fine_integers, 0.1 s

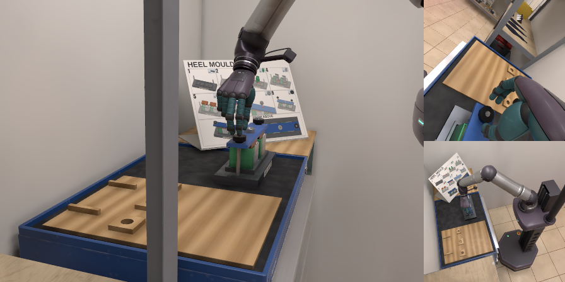R 508 -169 147, 0 0 -100, 7 100 0, 44, tips 15 17 124, 24 76 126, 7 77 125, -10 40 66, -21 39 59. Base. Camera 253 762 357, 32 -91 -25, -94 -34 3
50765,-16945,14665,1079,31374,18,4435,1491,1726,12444,2379,7647,12569,668,7674,12540,-984,4007,6591,-2114,3867,5917,0,0,0

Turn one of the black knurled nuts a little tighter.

50902,-16975,12876,1103,31373,14,4454,1427,1672,12476,2376,7642,12571,708,7716,12563,-988,4012,6609,-2100,3891,5836,-1,-2,0
